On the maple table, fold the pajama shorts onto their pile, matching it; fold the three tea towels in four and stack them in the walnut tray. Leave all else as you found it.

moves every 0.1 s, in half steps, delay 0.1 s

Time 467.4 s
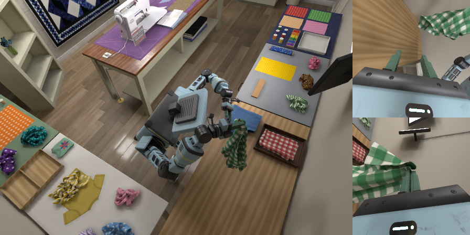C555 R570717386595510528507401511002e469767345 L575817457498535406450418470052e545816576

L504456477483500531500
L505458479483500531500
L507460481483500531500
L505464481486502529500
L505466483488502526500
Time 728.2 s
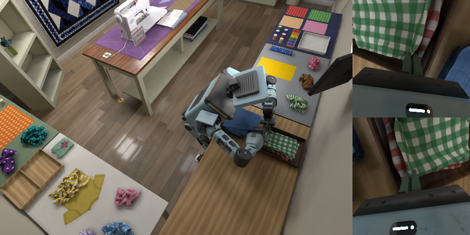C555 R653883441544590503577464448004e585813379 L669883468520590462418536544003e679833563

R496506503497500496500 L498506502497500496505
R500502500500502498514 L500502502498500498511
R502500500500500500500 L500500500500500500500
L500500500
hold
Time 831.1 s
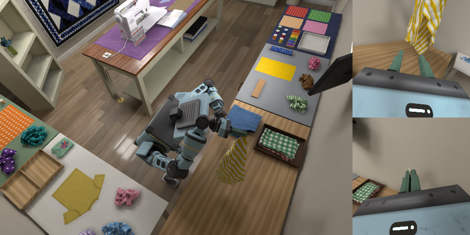C555 R570717370594511468477450416003e482765345 L571837434516504401401501484041e545834564

R504500497504502499500 L503502491500498500500
R506500497506502497500 L503502483500496500500e505542483
R507500495508502497500 L504504475500496502497e508556474
R511500494512504496500 L505504467500494502500e512564464
R513500492514504496500 L506504463500492500500e513568455
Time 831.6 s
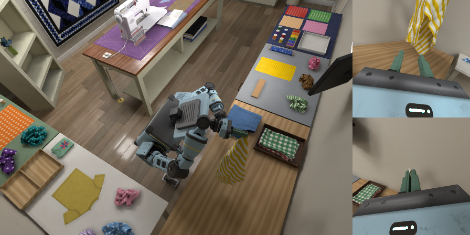C555 R572717369594511467474456414003e483765346 L572838429519505402402500481038e547845558

R515500492514504496500 L508504458500492500500e514572445
R515498492513504494500 L509504454500492500500e513570439
R515500494515504494500 L509504452500490500500e510568434
R515500492515504494500 L509506452500490500500
R515498492515506494500 L509506452500490500500
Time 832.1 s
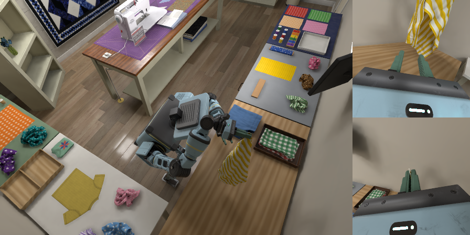C555 R576717367593511465470468410003e485765347 L574839418526505404403500474038e550860546

R515500492515506494500 L507506454500492500500
R515500494513504494500 L507504456498492500500
R513500492513504494500 L508504460498492500500
R511500492512502496500 L505504467500494500500
R509500494510502496500 L504504473500494500497
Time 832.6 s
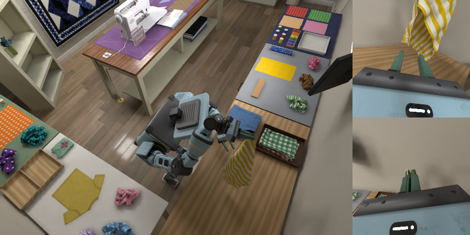C555 R580717365592511462464483408003e488766350 L576841405534504406406499466038e551873526

R506500499506502497500 L503502481500496498497
R504500499504502497500 L502502488
L501500494500498500500
L500500498
hold
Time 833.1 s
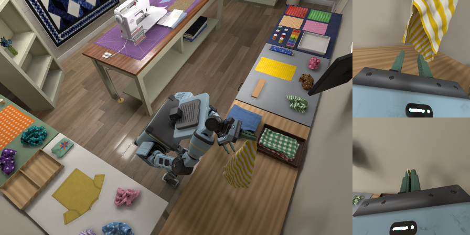C555 R581717364592510461463486408003e488766351 L576841402536504407407500464035e550876521

hold
hold
hold
hold
hold
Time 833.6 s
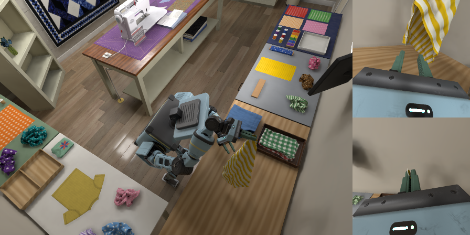C555 R581717364592510461463486408003e488766351 L576841402536504407407500464035e550876521

hold
hold
hold
hold
hold
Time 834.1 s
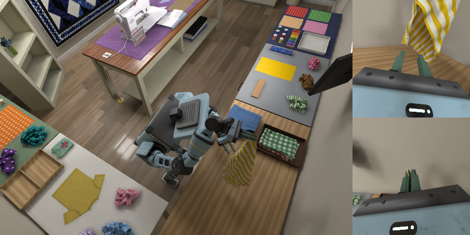C555 R581717364592510461463486408003e488766351 L576841402536504407407500464035e550876521

hold
hold
hold
hold
hold
hold
